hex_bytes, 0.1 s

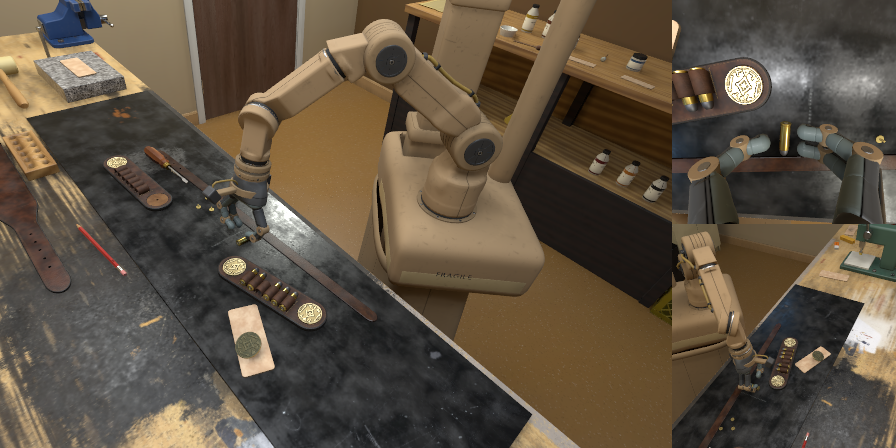R -119 547 559, -16 97 -17, -76 -1 65, 24, tips 0 -20 108, 10 18 109, -10 18 109. Camera 583, 7 67 74, 99 -11 0

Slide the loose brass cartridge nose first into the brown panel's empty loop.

7FA8058127F180E859C5A800800800800800800800800800
